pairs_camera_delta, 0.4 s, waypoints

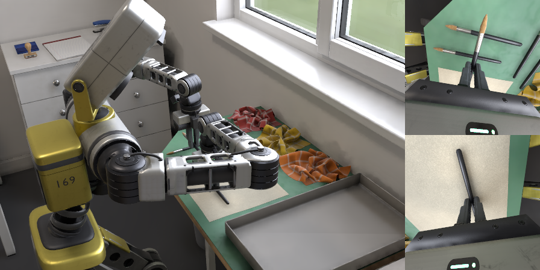R 34 150 1449, 5 86 50, -90 25 -35, 10. L -29 26 1574, 6 86 50, 90 -26 34, 10. Base. Camera 875, -5 -86 -50

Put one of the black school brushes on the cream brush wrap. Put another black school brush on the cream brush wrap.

R: position x=+0 y=-1 z=-1 rotation rx=+0.0 ry=-0.1 rz=-0.1 grip=+15 | L: position x=+0 y=+0 z=+0 grip=-3
